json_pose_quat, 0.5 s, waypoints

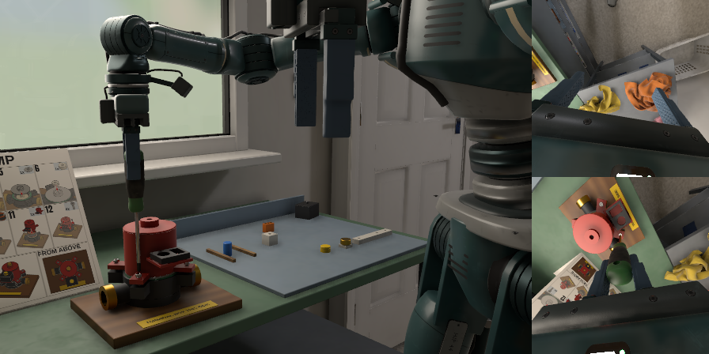R 558 -113 260, 0 0 -100, -21 98 0, 31. L 345 282 365, 0 0 -100, 0 100 0, 110. Base. Camera 451 739 393, -12 -98 -17, -99 13 0
{"right": {"position": [0.558, -0.113, 0.260], "rotation": [0.001, -0.106, 0.994, 0.002], "gripper": 0.031}, "left": {"position": [0.345, 0.282, 0.365], "rotation": [0.000, 0.000, -1.000, 0.000], "gripper": 0.110}, "base": [0.000, 0.000, 0.000]}

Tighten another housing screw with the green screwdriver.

{"right": {"position": [0.556, -0.110, 0.259], "rotation": [0.000, -0.655, 0.756, 0.003], "gripper": 0.022}}
